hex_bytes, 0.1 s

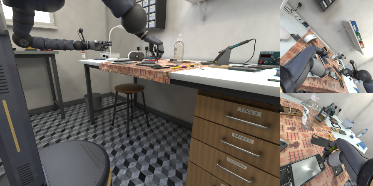R 104 41 881, 15 98 10, 99 -14 -9, 2, tips 15 38 124, 24 59 125, 6 50 123, -10 41 62, -21 40 56. L -230 -49 1072, 85 0 -53, -53 0 -85, 35, tips 15 -22 124, 24 -72 125, 6 -72 125, -10 -40 66, -22 -39 59. Base. Camera 856, 0 29 96, 100 0 0

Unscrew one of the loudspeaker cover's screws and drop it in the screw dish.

800800800800800800FFF8008008008008008008008008008008007ED8018037F4800800800800800800A3C800800800800800800800800800800800800800800800800800800
